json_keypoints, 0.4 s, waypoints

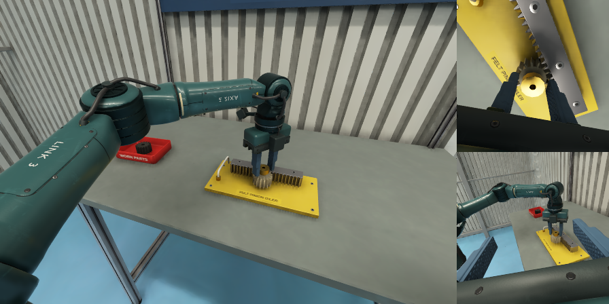R 367 -228 295, 28 96 -7, 96 -27 10, 110. L 553 79 70, 0 0 -100, 76 -65 0, 40. Base. Camera 114 29 382, 81 28 -52, 32 -95 0
{"right": {"points": [333.3, -343.0, 303.2, 304.9, -210.3, 288.1, 429.2, -245.9, 301.5]}, "left": {"points": [552.7, 79.4, 190.2, 575.9, 59.5, 70.2, 530.1, 99.0, 70.1]}, "base": [0.0, 0.0, 0.000]}

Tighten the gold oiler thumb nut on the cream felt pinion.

{"left": {"points": [553.0, 79.7, 190.3, 583.0, 82.6, 70.3, 523.0, 75.8, 70.3]}, "base": [0.0, 0.1, 0.000]}
